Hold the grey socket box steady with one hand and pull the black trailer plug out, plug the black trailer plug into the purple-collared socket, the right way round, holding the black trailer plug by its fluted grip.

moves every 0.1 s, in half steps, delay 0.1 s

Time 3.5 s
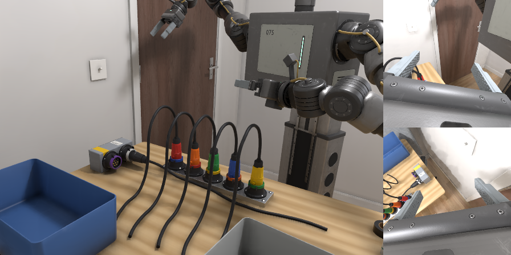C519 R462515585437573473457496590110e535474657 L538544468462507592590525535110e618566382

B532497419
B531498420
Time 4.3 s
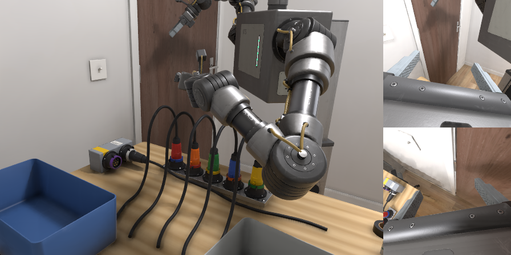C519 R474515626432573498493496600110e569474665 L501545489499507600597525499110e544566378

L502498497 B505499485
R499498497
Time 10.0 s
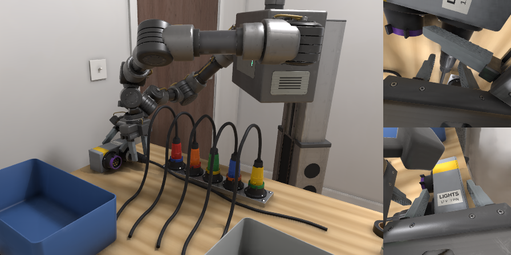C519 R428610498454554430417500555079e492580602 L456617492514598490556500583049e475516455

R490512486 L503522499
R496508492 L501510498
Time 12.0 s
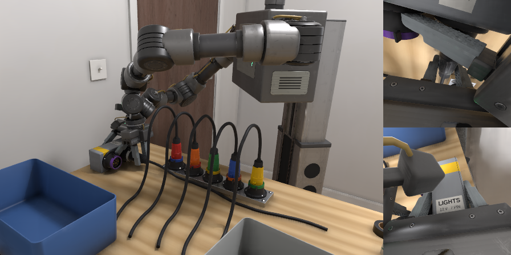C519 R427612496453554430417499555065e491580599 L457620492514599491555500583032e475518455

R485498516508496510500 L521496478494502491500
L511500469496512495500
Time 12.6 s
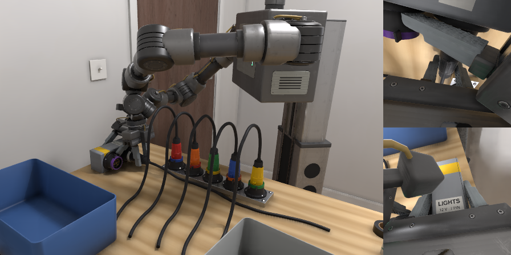C519 R428612495453555431416497555066e491580599 L458621491511599492556500583032e475518452

L518492483489500483500
L509498472494512491500
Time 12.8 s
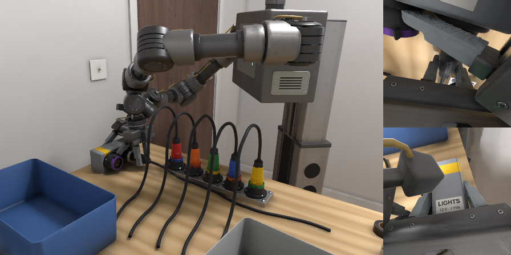C519 R428612495455555430416499554066e491580599 L459620491516598490553500585032e475518455

L509512475501508503500
L516520487504496508500
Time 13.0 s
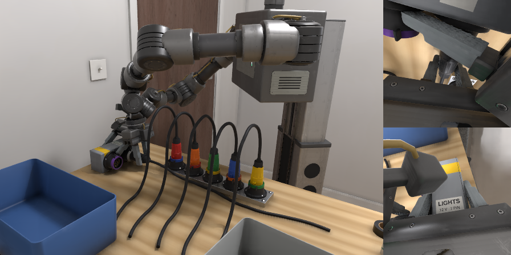C519 R428612495454555431416499555066e491580599 L458620490516598489558500581032e475518454

L523508494498488499500
L525494495490488486500
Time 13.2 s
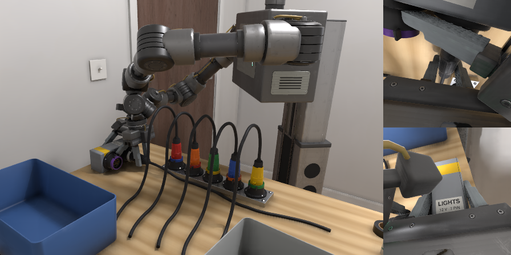C519 R428612495453555431416497555066e491580599 L458621490511599492556500583032e475518452

L518492483489500483500
L509498472494512491500
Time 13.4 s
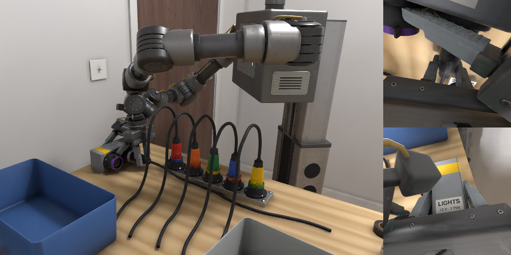C519 R428612495455555430416499554066e491580599 L459620491516598490553500585032e475518454

L511512476499508502500
L517520485503496507500
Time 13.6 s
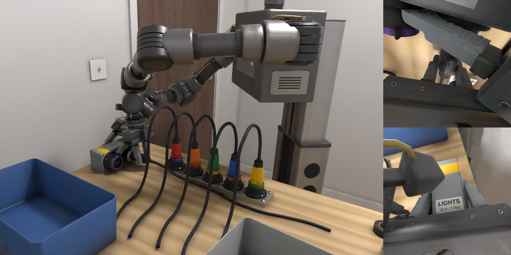C519 R428612495453555431416498555066e491580599 L459620490515598489558500581032e475518453

L523510494498488499500
L526494493490488486500
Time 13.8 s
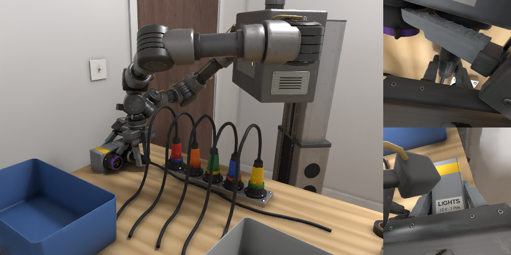C519 R428612495453555431416497555066e491580599 L459621490511599492556500583032e475518451

L518492483489502483500
L508498474494514491500
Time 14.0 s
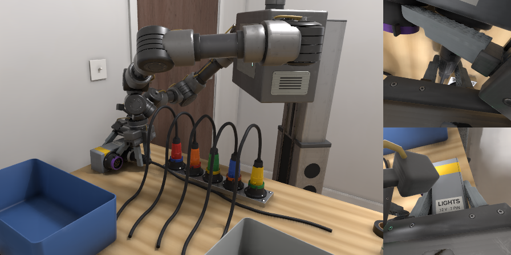C519 R428612495454555430416498554066e491580600 L460620490517598489553500585032e475518454

L504512479501508503500
L503520499507496512500
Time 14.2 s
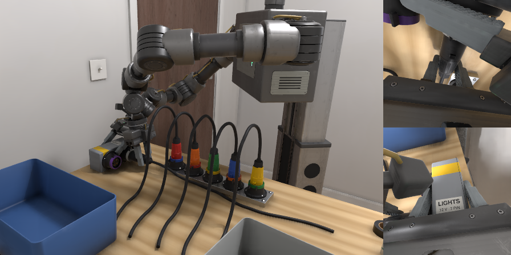C519 R426612497453555431416495553066e490579600 L461621487517598488558500582032e475518452

L509506511502488504500
L512486515496488492500
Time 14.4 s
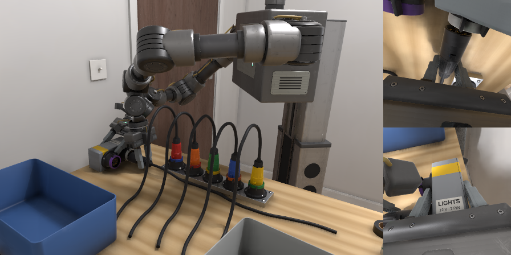C519 R425612497453555431416495553066e490579601 L461623488514598490556501583032e475520451

L503484507496498492500
L496498495500506500500
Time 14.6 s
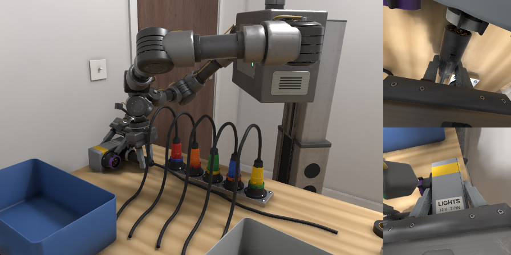C519 R425612497453555431416495553066e490579600 L462620489518598488552500585032e475519453

L493504488
L497504493502504501500
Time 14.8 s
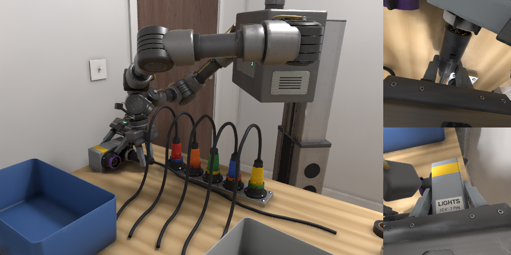C519 R425612497453555431416495553066e490579600 L462621488517598488555501584032e475519452

L500500500500502500500
L501500503
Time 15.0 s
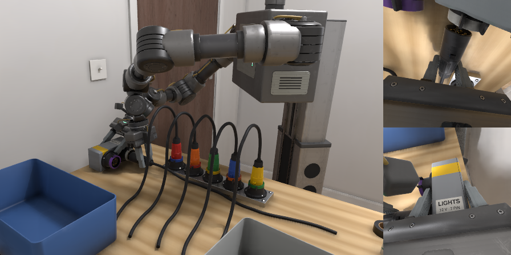C519 R425612497453555431416495553066e490579601 L462621488517598488556500583032e475519452

hold
hold
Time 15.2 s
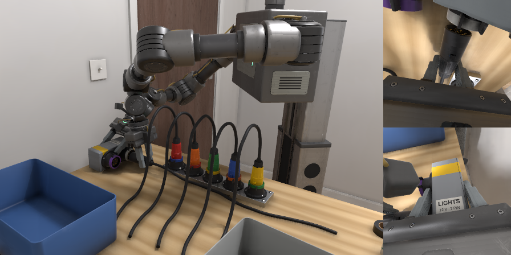C519 R425612497453555431416495553066e490579600 L462621488517598488555501583032e475519452

R497500501 L498500489
R498500499499502502500 L495498478
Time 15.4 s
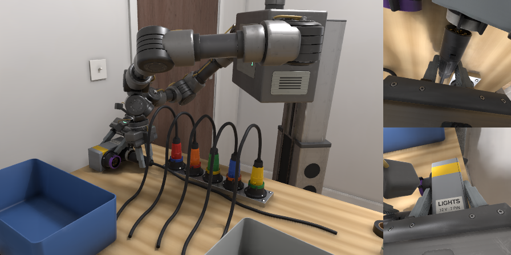C519 R425612497453555431416495553066e490579600 L462621487517598488556501583032e475519451

R501502498498502499500 L491498463e501486472
R502502497497502498500 L484498451502502501500
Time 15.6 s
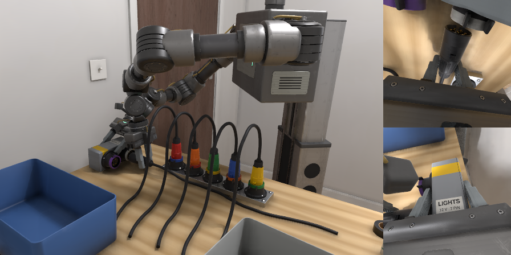C519 R425612497453555431416495554066e490579600 L461621485517598488555501583032e475518449

R504502493497502498500 L477496447
R507502493497504498500 L474496452
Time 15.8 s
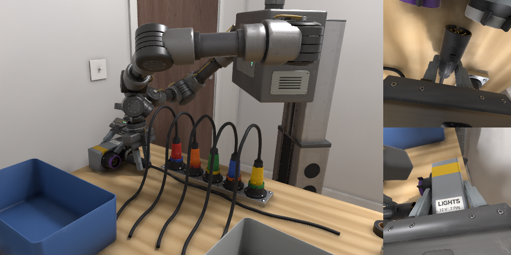C519 R425612498453555431416496554066e490579600 L459621480516598489556500583032e475517445

R508502491495504497500 L474496459
R507502493495502497500 L474498466499502502500
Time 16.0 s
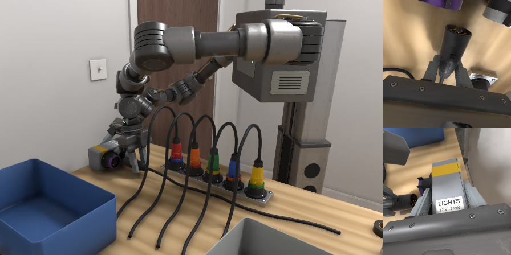C519 R426612497452555431417497555066e491580600 L457620476516598489556500583032e475516443

R505502492495500497500 L478498479
L484498487
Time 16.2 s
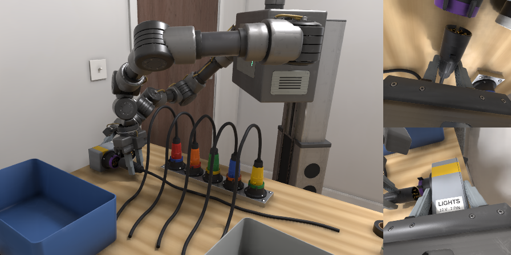C519 R426612497453555431417499555066e491580600 L453620472516598488557501582032e475516442

R504502493 L492498495
hold
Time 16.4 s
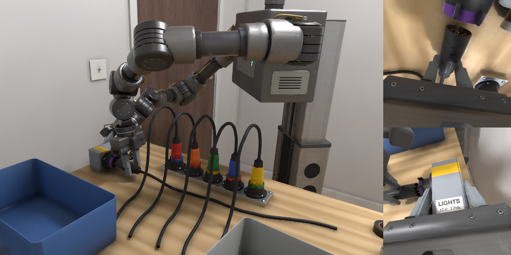C519 R426612497453555431417499555066e491580600 L453620471515598488557501582032e475516442

hold
hold
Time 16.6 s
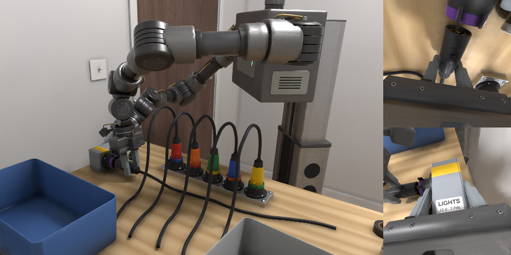C519 R426612497453555431417499555066e491580600 L452620471515598488557501582032e475516442

L496500507501500498500
L490500512
L487500513
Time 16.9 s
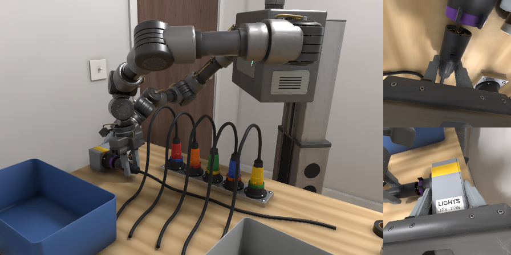C519 R426612497453555431417499556065e491580600 L452620472516598489557500582032e475516444

L488500511
L487500508502498501500
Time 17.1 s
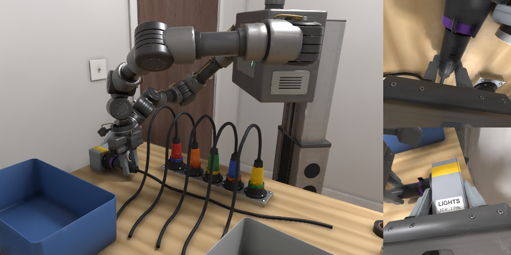C519 R426612497453555431417499555065e491580600 L450620474516598489557500582032e475517446

L488500507
hold
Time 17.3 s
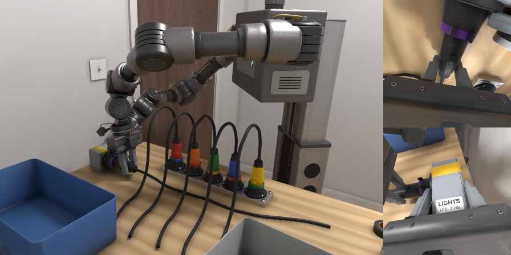C519 R426612497453555431417499555065e491580600 L449620474516598489556500583032e475517447

L496500502
hold
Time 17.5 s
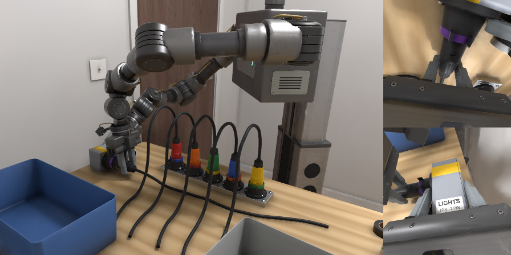C519 R426612497453555431417499556065e491580600 L449620475516598489556500583032e475517447

hold
R505502492498498499500 L490498508
R509504489497494498500 L482496512502502501500
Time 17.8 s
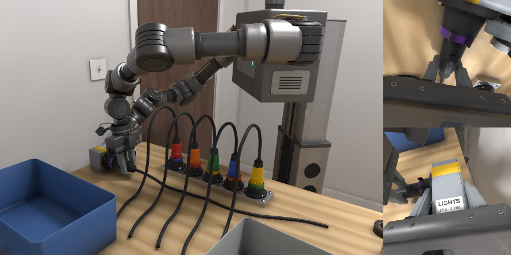C519 R426612497453555431417499556065e491580600 L449620475516598489556500583032e475517448

R513504484495492497500 L476496518502502504500
R517504482495490497500 L472496520504504505500
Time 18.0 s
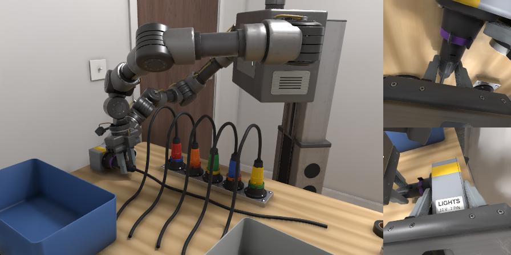C519 R426612497453555431417500556065e491580600 L447620476516598489556500583032e475518450

R520506480494488494500 L470492516503506502500
R523506477494486494500 L468490512503510502500
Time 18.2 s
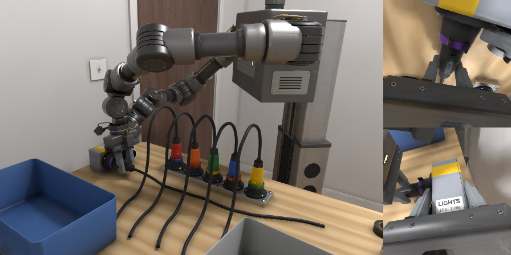C519 R426612497453555431417500556066e491580600 L447620476516598489557500582032e475518451

R525506476 L473500518508504510500
R528506475 L480510527513494516500
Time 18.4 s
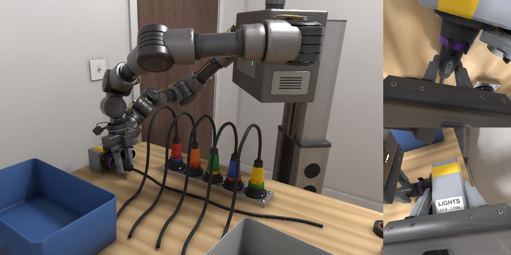C519 R425612497453555431418500557066e491580600 L445620476517598488560500580032e475518452

L489498531509490508500
L489482531499492497500
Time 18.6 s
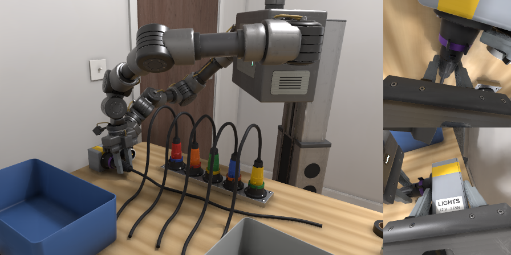C519 R426612497453555431417499556066e491580600 L445621476513599491557500582032e475518449

L481480521498504496500
L473486511503516502500
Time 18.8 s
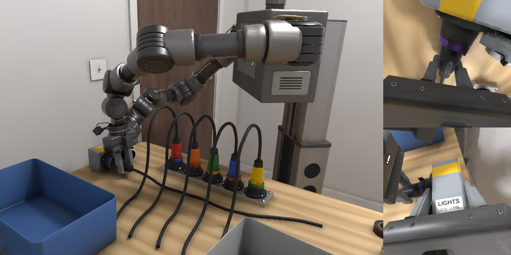C519 R426612497454555430417501555066e491580600 L446620477517598489554500584032e475518453

L475500512511512512500
L481510521514498519500
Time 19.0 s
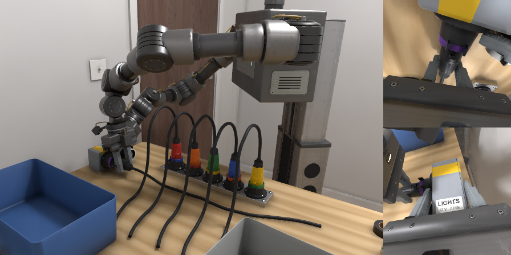C519 R425612497454555430417501556066e491580600 L445620476517598488559500581032e475518452

L489498528509490508500
L490482529501490496500
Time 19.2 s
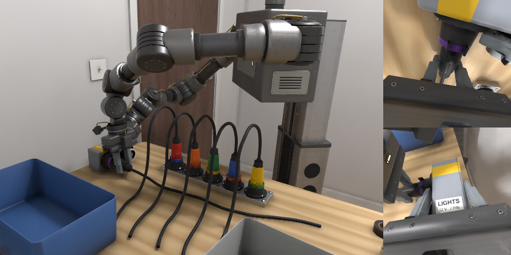C519 R426611497452555431417499556066e491580600 L445621477512599492557500582032e475518449

L482478520497504493500
L475486510502516501500
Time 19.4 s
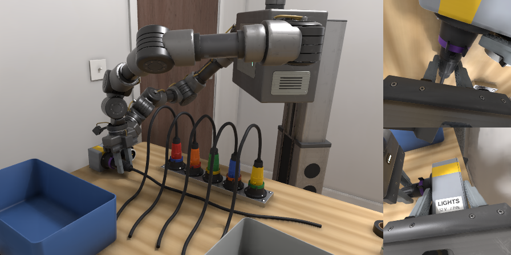C519 R426612497454555430417501555066e490580600 L445620477517598489554500584032e475518454

L475502512510510514500
L483510522514498519500
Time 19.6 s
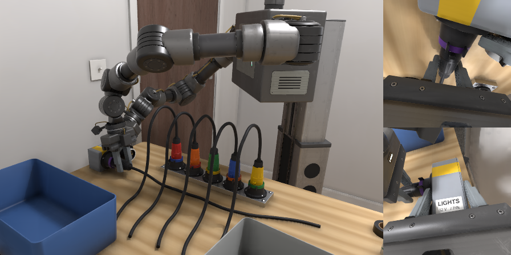C519 R425612497454555430417501556066e491580600 L445620477517598487559500581032e475518453

L489498528509490508500
L490482529501490496500
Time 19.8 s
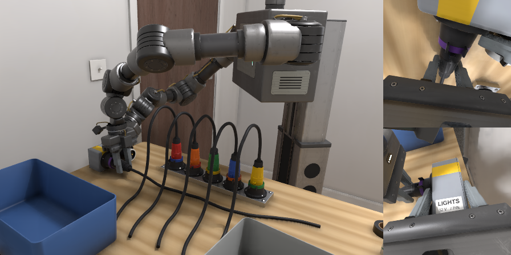C519 R426611497453555431417499556065e491580600 L445621477512599492557500582032e475519450

L483480518497504493500
L475486510502516501500
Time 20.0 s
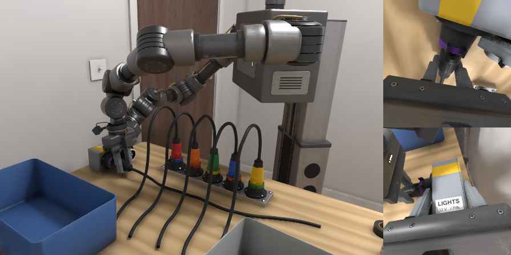C519 R426612497454555430417501555066e490579600 L445620477517598489554500584032e475519454

L475500512508512513500
L481508521514498519500
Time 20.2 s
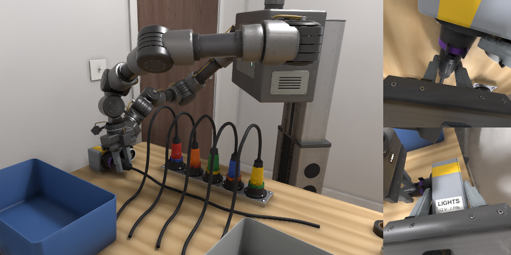C519 R425612497454555430417501556066e491580600 L444620477517598488559500581032e475519453

L489498528509490508500
L492484531499490497500
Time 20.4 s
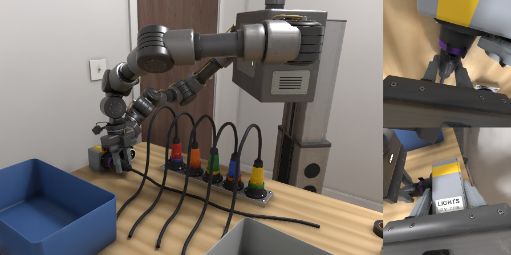C519 R426611497452555431417499556066e491580600 L444621477512599491557500582032e475519450

L484480521499502494500
L475484510502514501500
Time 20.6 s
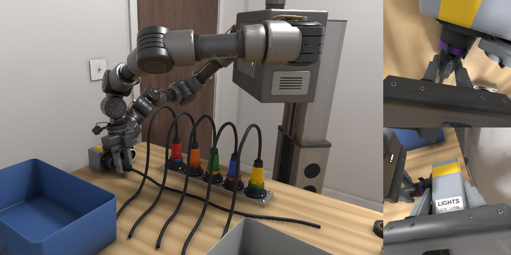C519 R426612497455555430416501555066e490579600 L445620477517598489555500584032e475519454

L476490511507510507500
L483494518508500510500
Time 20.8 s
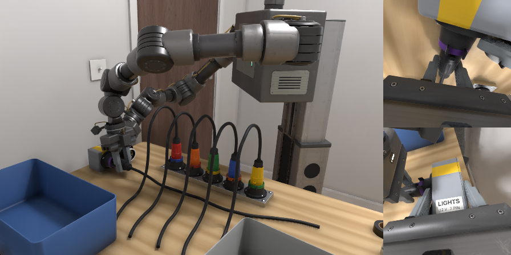C519 R425612497453555431418502557066e491580600 L444620477517598488559500581032e475519455

L487494523508496510500
hold
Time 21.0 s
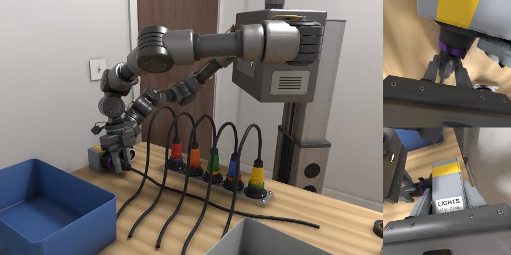C519 R425612497453555431417500556066e490580600 L444620477516598489558500582032e475519453

hold
L484492521
